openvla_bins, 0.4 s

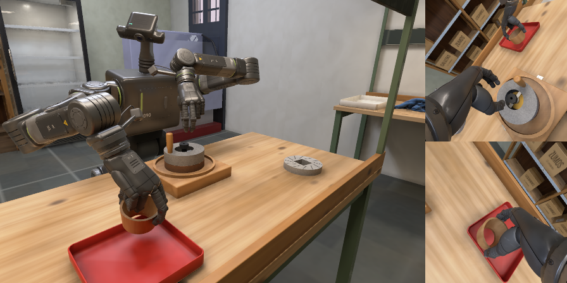R -156 145 561, -18 87 46, 90 33 -28, 76, tips 15 1 126, 24 92 125, 6 92 125, -10 42 56, -22 42 51. L -84 -51 839, -1 95 31, -33 -30 90, 40, tips 15 -19 124, 24 -74 125, 6 -75 126, -10 -40 66, -21 -39 59. Base. Camera 394, 1 -95 -31

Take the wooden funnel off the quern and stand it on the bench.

127 109 124 99 132 97 162 129 127 128 128 128 128 128 128 128 128 128 128 128 128 128 128 128 128 128 128 128 107 128 128 128 128 128 128 128 128 128 128 128 128 128 128 128 128 128 128
